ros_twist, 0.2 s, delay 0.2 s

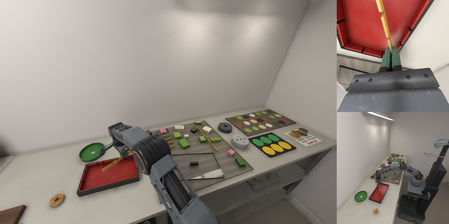R 599 228 84, 1 -1 -100, 86 50 0, 3. Base. Head -18 31. Camera 26 139 691, 81 -27 -51, -31 -95 0

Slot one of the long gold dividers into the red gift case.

twist: {linear: {x: -0.023, y: 0.137, z: -0.029}, angular: {x: -0.02, y: 0.01, z: -0.84}}
gripper: {position: 0.000}
cmd_vel: {linear: {x: 0.000, y: 0.000}, angular: {z: 0.00}}
head: {pan: 0.00, tilt: 0.00}
